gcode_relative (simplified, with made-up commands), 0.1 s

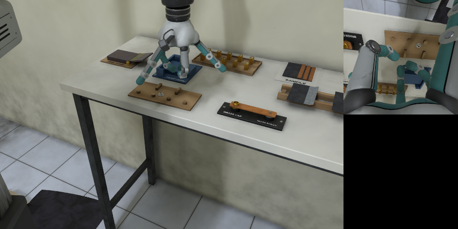R 368 -391 948, 0 0 -100, 94 34 0, 21, tips 0 -19 133, 113 -37 129, 11 15 133, -11 15 133, -112 -36 130. Base. Camera -370 -436 1329, 82 7 -57, 7 -100 -2

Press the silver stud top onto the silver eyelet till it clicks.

G91 G1 X4.6 Y15.5 Z-5.7 A0.0 B0.0 C0.0 S21.2
